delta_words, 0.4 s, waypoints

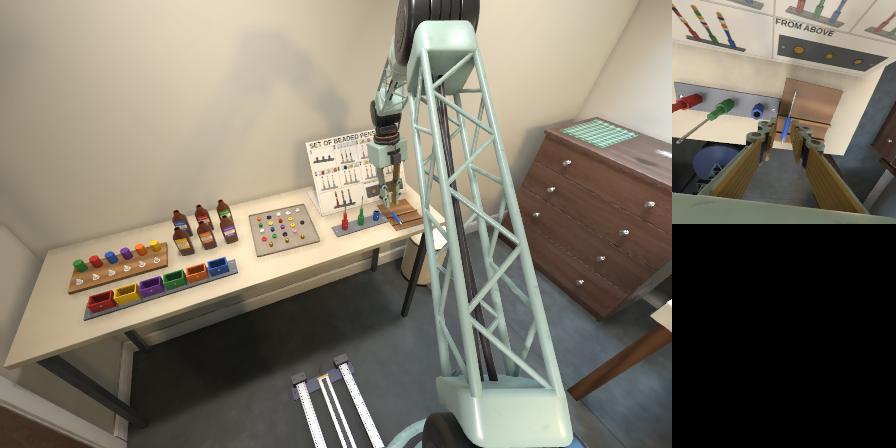R 216 711 935, 15 98 -14, 90 -8 44, 28. Camera 803, 0 67 74, 100 0 0

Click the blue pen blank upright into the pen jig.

R right 13 down 10 away 9 tipnear 5 cw 5 tipleft 3
